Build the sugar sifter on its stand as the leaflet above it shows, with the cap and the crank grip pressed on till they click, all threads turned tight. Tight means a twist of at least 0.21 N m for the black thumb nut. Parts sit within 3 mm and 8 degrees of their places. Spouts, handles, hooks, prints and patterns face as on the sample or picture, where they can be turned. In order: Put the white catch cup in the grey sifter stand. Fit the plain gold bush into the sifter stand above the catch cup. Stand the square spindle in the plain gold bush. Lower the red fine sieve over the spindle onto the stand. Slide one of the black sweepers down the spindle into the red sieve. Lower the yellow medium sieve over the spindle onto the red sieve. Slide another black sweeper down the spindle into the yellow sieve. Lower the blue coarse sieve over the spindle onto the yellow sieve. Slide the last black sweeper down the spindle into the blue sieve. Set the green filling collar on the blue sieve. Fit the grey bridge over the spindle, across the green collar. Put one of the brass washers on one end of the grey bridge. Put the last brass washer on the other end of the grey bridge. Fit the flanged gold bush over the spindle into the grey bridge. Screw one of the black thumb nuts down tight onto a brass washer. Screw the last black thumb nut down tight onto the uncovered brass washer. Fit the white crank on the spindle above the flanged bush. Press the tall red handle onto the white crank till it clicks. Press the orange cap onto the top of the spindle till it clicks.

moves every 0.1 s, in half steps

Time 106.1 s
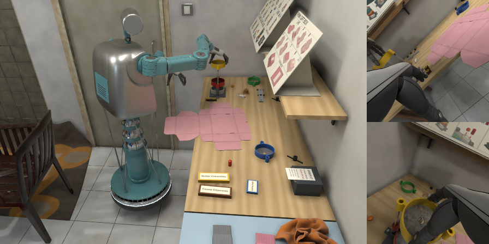C532 R553688749505595530599498490096t515487623i521601625m505600625e516653664 L476714721504600500401504512096t515512623i521394624m504394625e402710757

hold
R500516500
R500534500
R500554498
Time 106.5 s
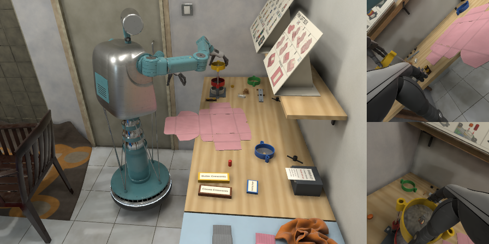C532 R553693749505595530599498490096t515487623i521601625m505600625e516654664 L476714721504600500401504512096t515512623i521394624m504394625e402710757

R500566498
R500574500
R500574500
R500570500
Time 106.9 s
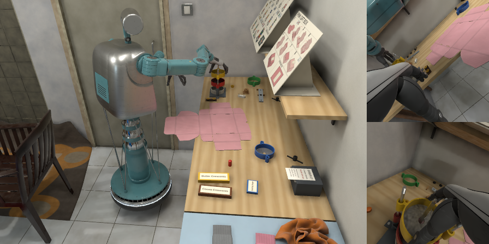C532 R553708749505595530599498490096t515487623i521601625m505600625e515662664 L476714721504600500401504512096t515512623i521394624m504394625e402710757

R500562500e494522502
R500542500
R500520500
hold
